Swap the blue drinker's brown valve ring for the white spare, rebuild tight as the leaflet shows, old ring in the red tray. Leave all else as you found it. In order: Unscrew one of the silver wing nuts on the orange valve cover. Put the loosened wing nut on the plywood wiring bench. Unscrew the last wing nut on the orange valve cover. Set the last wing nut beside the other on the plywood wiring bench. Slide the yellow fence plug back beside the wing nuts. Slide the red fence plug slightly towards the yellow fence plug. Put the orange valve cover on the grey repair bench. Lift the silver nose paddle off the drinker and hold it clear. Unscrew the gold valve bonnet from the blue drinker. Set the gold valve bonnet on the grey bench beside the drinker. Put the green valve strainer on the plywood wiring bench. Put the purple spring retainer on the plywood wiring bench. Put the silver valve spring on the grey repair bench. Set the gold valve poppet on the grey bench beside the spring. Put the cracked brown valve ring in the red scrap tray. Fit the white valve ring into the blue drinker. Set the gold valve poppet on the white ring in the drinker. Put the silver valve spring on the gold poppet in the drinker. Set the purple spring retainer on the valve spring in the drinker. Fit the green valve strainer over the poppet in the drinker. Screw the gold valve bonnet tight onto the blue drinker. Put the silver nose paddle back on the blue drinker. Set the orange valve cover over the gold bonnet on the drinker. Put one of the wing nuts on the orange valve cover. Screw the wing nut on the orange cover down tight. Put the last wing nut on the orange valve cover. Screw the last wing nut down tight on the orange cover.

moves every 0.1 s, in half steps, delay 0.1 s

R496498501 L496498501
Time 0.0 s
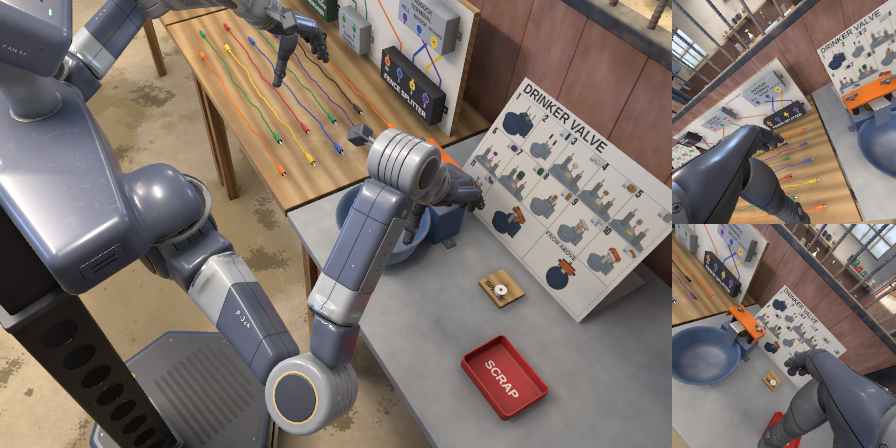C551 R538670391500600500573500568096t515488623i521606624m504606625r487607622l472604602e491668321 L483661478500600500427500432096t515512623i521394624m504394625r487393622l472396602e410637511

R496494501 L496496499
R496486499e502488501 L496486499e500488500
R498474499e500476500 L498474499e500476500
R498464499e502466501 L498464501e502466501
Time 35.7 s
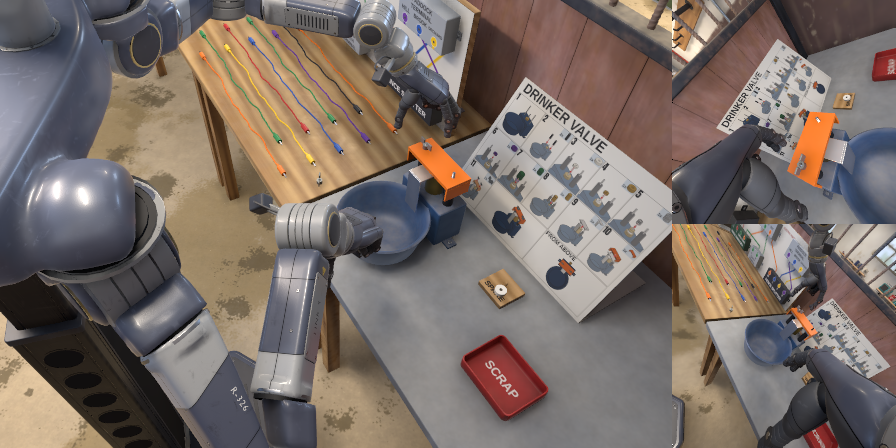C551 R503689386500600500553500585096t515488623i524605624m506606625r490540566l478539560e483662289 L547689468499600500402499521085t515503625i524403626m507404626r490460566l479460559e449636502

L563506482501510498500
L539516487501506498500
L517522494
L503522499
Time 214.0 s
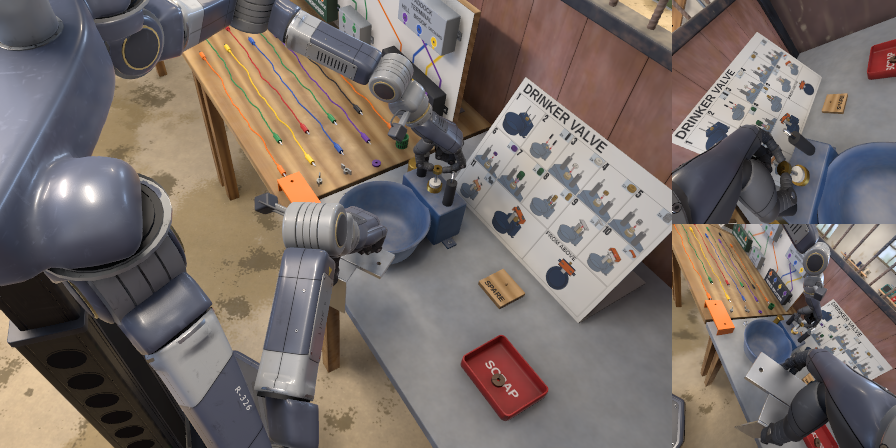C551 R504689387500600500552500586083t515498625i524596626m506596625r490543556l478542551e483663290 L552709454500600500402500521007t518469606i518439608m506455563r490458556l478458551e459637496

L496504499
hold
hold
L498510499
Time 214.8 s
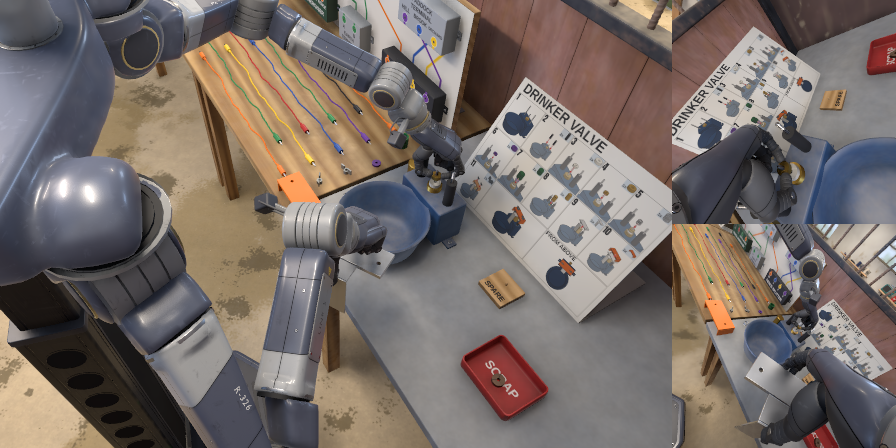C551 R504689387500600500552500586083t515498625i524596626m506596625r490543556l478542551e483663290 L552714455500600500402500520007t517469606i518439608m506455563r490458556l478458551e460640495

L496504499
hold
hold
Lt500497498i501506497r500499500
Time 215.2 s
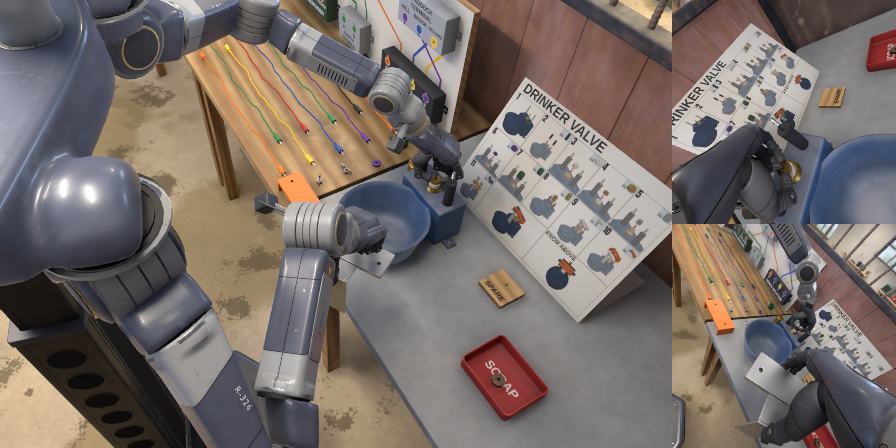C551 R504689387500600500552500586083t515498625i524596626m506596625r490543556l478542551e483663290 L552716455500600500402500521007t517469606i518439608m506455563r490458556l478458551e459641494

L498496499t500499499i500502499
Lt500501500i500499500r500501500
L498492499t500503500i500498500r500501500
L498480499t500504500i500497500e506486502
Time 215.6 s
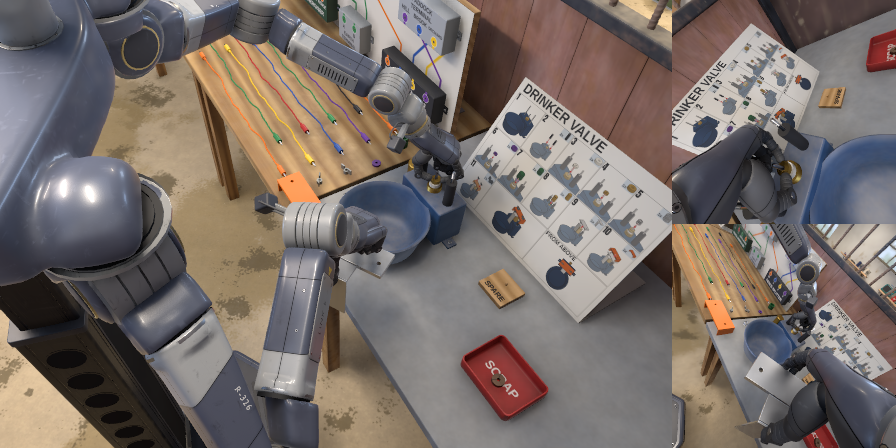C551 R504689387500600500552500586083t515498625i524596626m506596625r490543556l478542551e483663290 L552716455500600500402500521007t517469606i518438608m506455563r490457556l478458551e460641494

L498464499t500505501i500496499e503474508
L496444499t499505500i499493500m500501505r500500503l500501503
L493430501500498500500m500502507r500501503
L470432511500490500500i499497500m500501509r500501507l501502506
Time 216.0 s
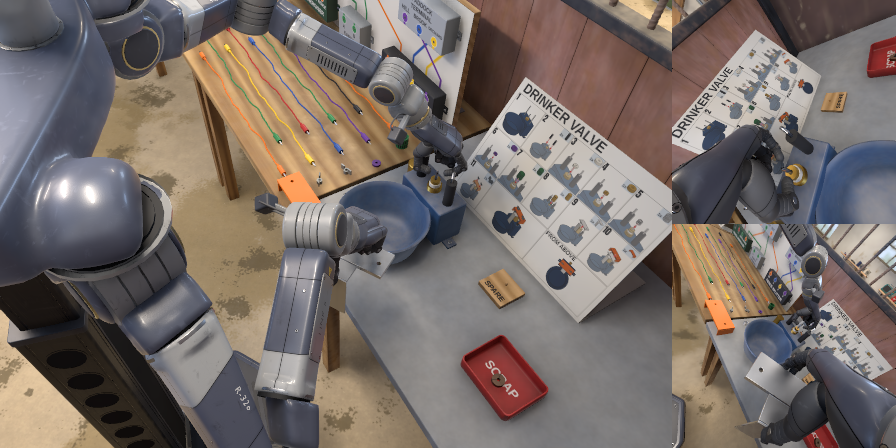C551 R504689387500600500552500586083t515498625i524596626m506596625r490543556l478542551e483664290 L552708454501600500402500521015t517475607i518433608m506456564r490458557l478459551e460637496

L442444520500480500500m500500506l501501503
L417468529500470500500m500499504e438484537
L401492536500466500500r500501503l500500502e426498535
L396506538499464502500r500500502e417514529
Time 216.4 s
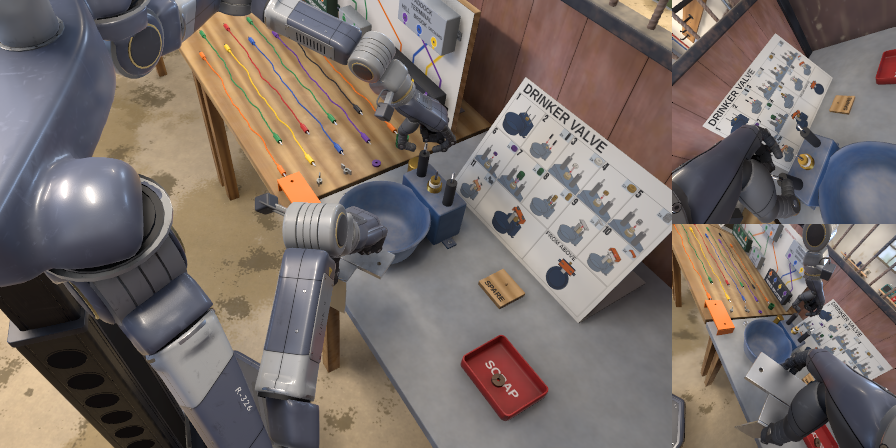C551 R504689387500600500552500586083t515498625i524596626m506596625r490543556l478542551e483663290 L541697459501600500400501506018t517476606i517430608m506457573r490459563l478460556e450631503

L399512537499462502500m500500501r500500502e416526520
L402528534499458502500l500500502e420536511
L409546532499456502500r500500501e426546501
L428568525500470500500e437552492
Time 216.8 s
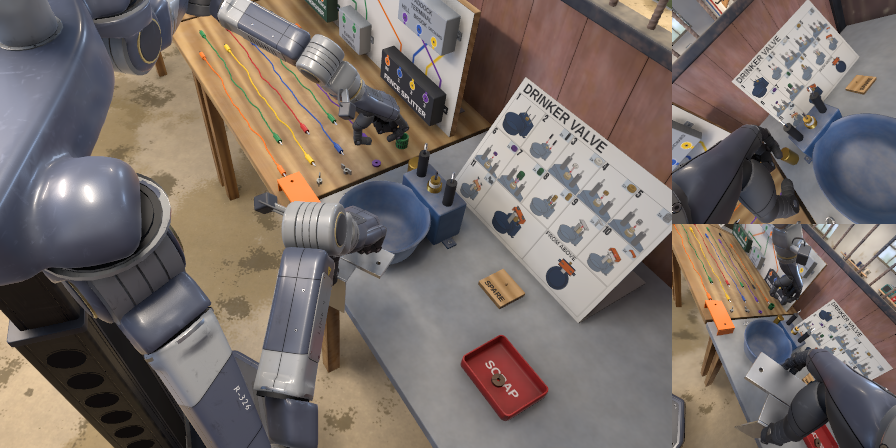C551 R504689387500600500552500586083t515498625i524596626m506596625r490543556l478542551e483663290 L519700467500600500403500477018t516476606i517430608m506456574r490460565l478460558e430636508

L446586517502488501500l501500501e448552485
L466598510e467550480
L481602503e486550477
L491596501e494548476
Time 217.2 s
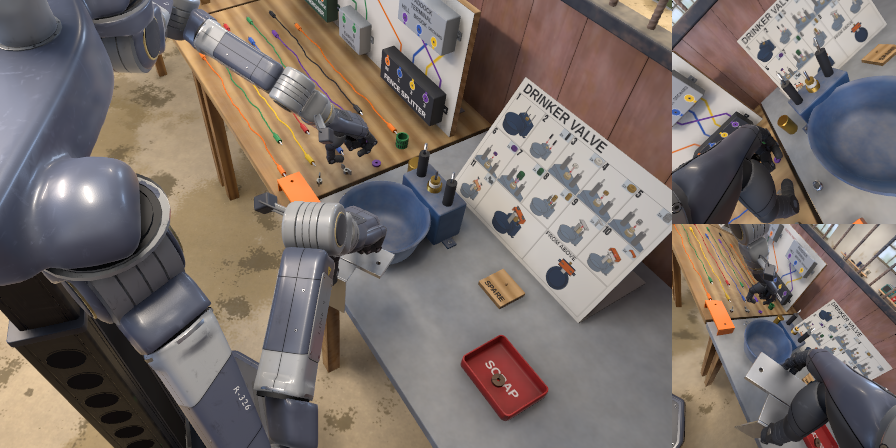C551 R504689387500600500552500586083t515498625i524596626m506596625r490543556l478542551e483663290 L507718471500600500407500463018t516476606i517430608m506456574r490460566l479461560e418648505

L496578499e498542478
L498542499
L496512499
hold
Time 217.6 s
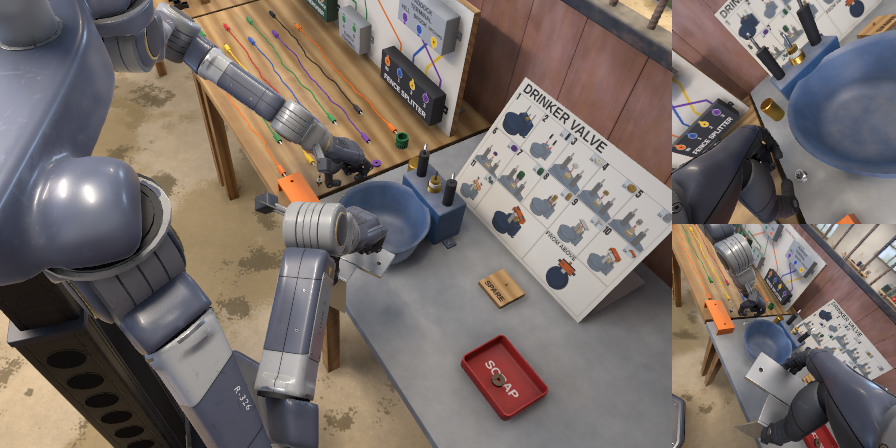C551 R504689387500600500552500586083t515498625i524596626m506596625r490543556l478542551e483663290 L506734471500600500407500464018t516476606i517430608m506456574r490460566l479461560e418656500

hold
L497524497
L496548494t500499500i500501500
L496548494
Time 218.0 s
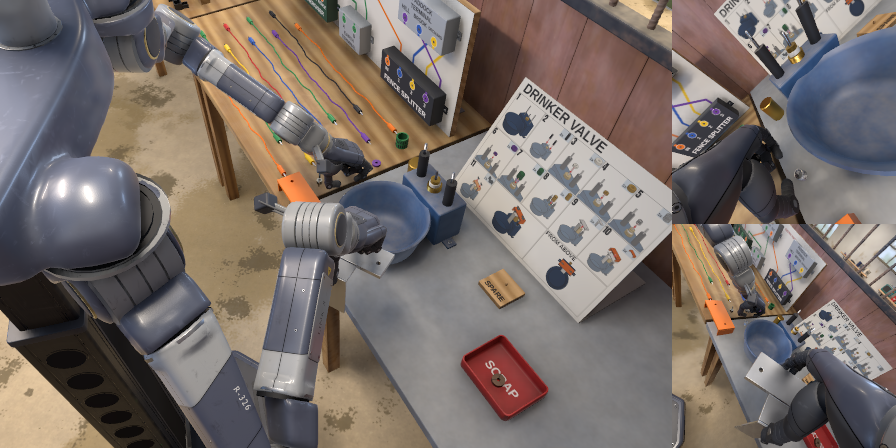C551 R504689387500600500552500586083t515498625i524596626m506596625r490543556l478542551e483663290 L506737471500600500407500464018t516476606i517430608m506456574r490460566l479461560e417658500

L496536499
L498524499
L498516499
hold
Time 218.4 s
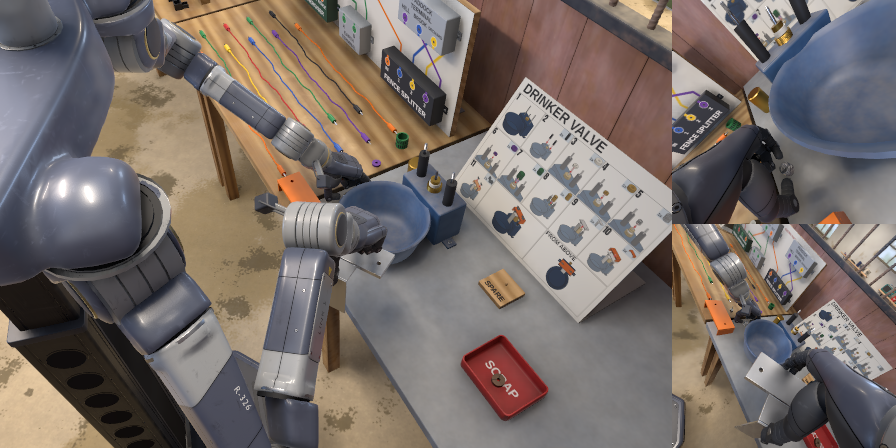C551 R504689387500600500552500586083t515498625i524596626m506596625r490543556l478542551e483663290 L505745471500600500407500464017t517476606i517431608m506456574r490460566l479461560e417662496

hold
hold
Lt501496500i501505500
hold
Lt501496500i501505500
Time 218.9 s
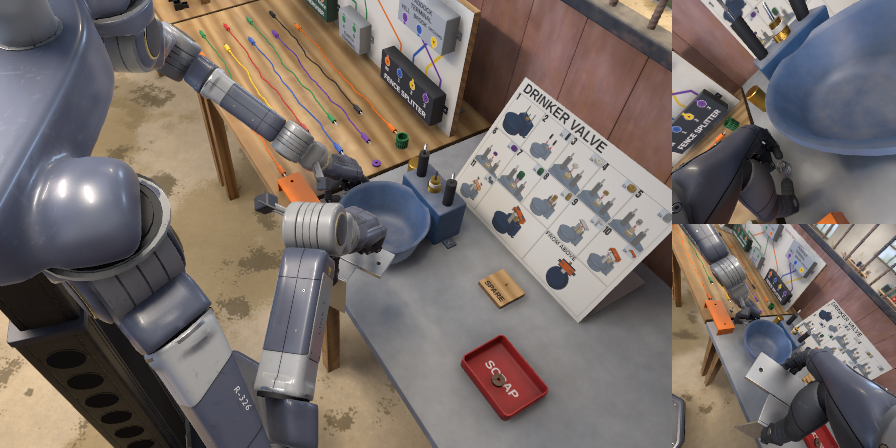C551 R504689387500600500552500586083t515498625i524596626m506596625r490543556l478542551e483663290 L505746471500600500407500464016t517475606i517432608m506456574r490460566l479461560e417663496

Lt500497500i500505500
Lt500498500i500505500
Lt500498500i500505500
Lt500497500i501505500
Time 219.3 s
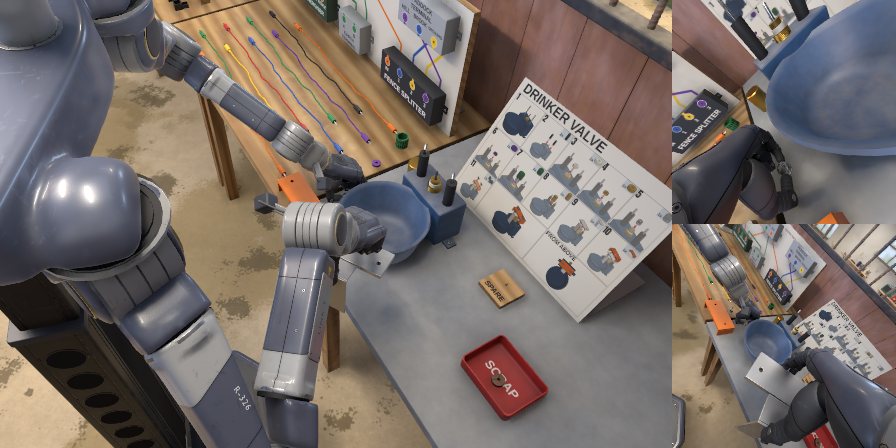C551 R504689387500600500552500586083t515498625i524596626m506596625r490543556l478542551e483663290 L505746471500600500407500464008t517470607i518439608m506456574r490460566l479461560e417663496

Lt500500499i500501499
Lt500498498i500502498m500500499r500500499l500500499
L498500499t501496497i501504497m500500497r500500497l500500497
L498492499t501495498i501505497
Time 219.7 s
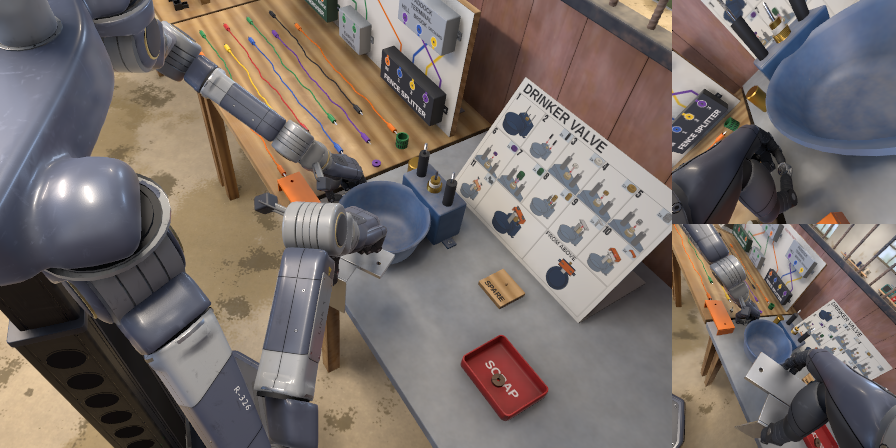C551 R504689387500600500552500586083t515498625i524596626m506596625r490543556l478542551e483663290 L505746471500600500407500464006t517470606i518440608m506456574r490460566l479461560e417663496

L498476499t500495498i501507497m500500497r500500497e504484512
L498456499m500500497r500500497l501499498e505474519
L499440497m500500497l501499498
L498422499t500496498m500500497r500500497l501499498
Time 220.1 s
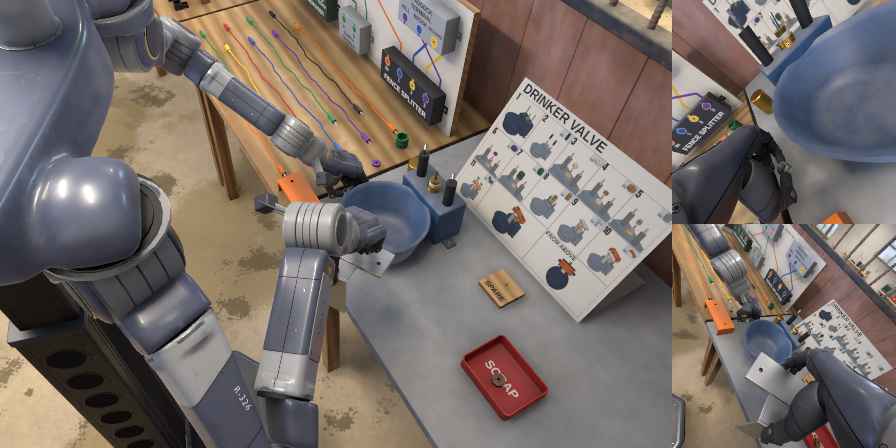C551 R504689387500600500552500586083t515498625i524596626m506596625r490543556l478542551e483663290 L505741471500600500407500464004t518468606i518440608m507456570r490460562l479460556e417660498

L498406499m500500497r500500497l500500498
L503398499e510444530
L506394496m500500497r500499497l500500498e518440529
L521398491500502500500e532446523
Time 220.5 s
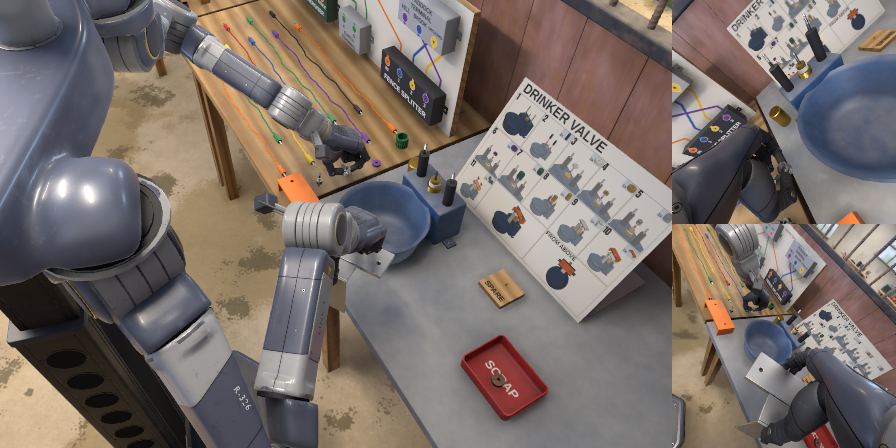C551 R504689387500600500552500586083t515498625i524596626m506596625r490543556l478542551e483663290 L506722471500600501407500464004t518468606i518440608m507456567r490460559l479460554e417650504

L539406483500506500500e549450518
L559422476499518502500m500499498r500499499l500499498
L577442470499532502500
L589460467498540499500
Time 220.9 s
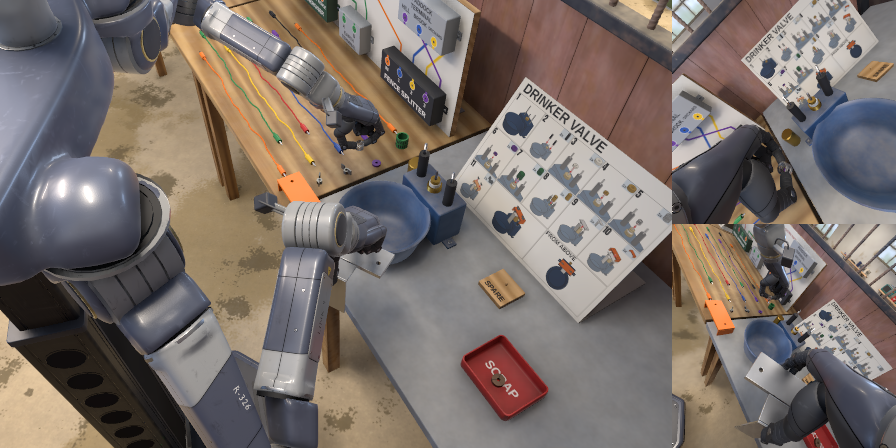C551 R504689387500600500552500586083t515498625i524596626m506596625r490543556l478542551e483663290 L514702468500600500405500470004t518468606i518440608m507456564r490459557l479459552e427639508

L596478465499540497500r499499499e583464486
L599488464501538498500
L599494464501536498500
L588506469498532499500
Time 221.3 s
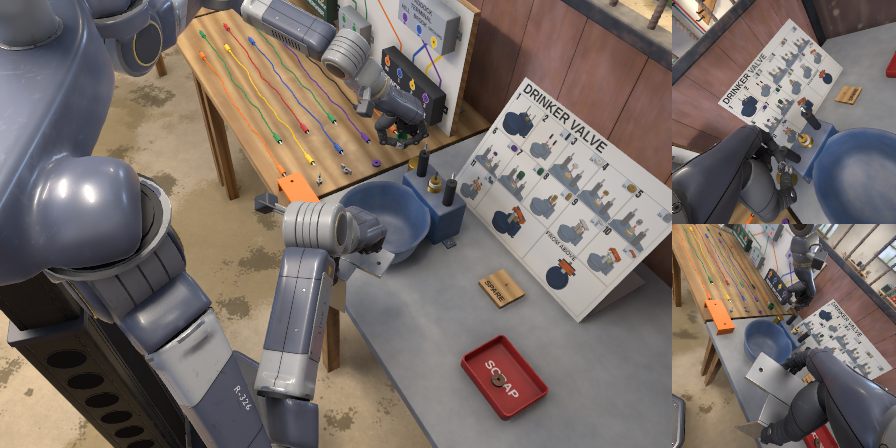C551 R504689387500600500552500586083t515498625i524596626m506596625r490543556l478542551e483663290 L535696460500600500400500499005t518468606i518440608m507455563r490458556l478458551e445630505

L571524475498526499500
L546540482501518498500e543524468
L517548494501508498500e521524480
L499540502e506520491
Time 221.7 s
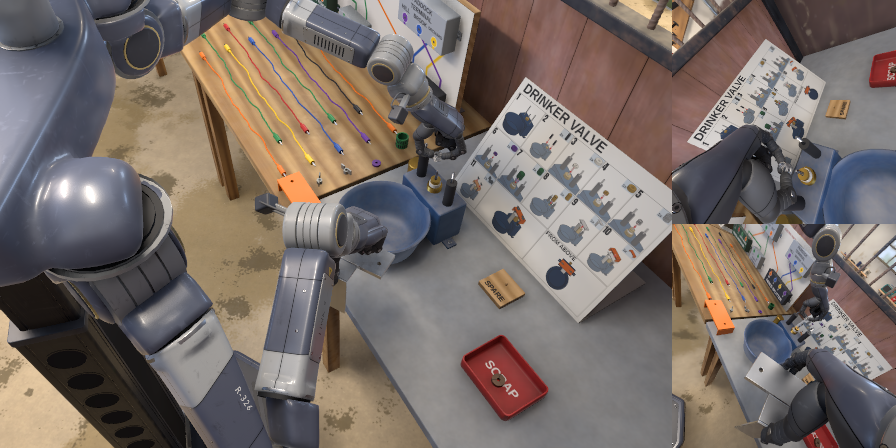C551 R504689387500600500552500586083t515498625i524596626m506596625r490543556l478542551e483663290 L552700455500600500402500520005t518468606i518440608m507455563r490458556l478458551e459632498

L493520501
hold
hold
L498500499
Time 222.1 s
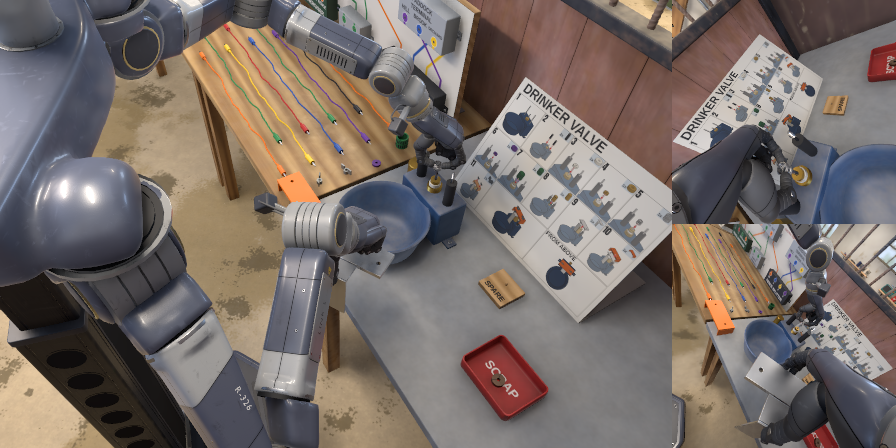C551 R504689387500600500552500586083t515498625i524596626m506596625r490543556l478542551e483664290 L552706455500600500402500520005t518468606i518440608m507455563r490458556l478458551e459635497

L500502500
L501504498
L501506498
L500508500
